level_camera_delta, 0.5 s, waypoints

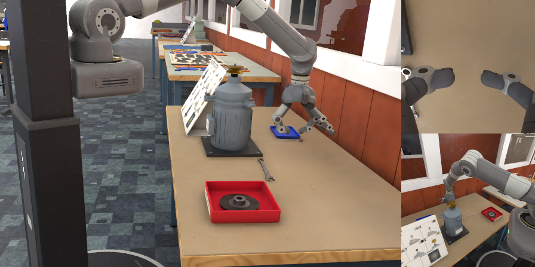R 345 401 1293, 1 100 1, 99 -1 14, 32, tips 0 -29 158, 30 122 159, 0 26 160, -30 124 157. Base. Camera 488, 1 31 95, 100 -4 0

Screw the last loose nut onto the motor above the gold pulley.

R502502502500500500499t500500500i500504496m500500500r500500500 B574500500
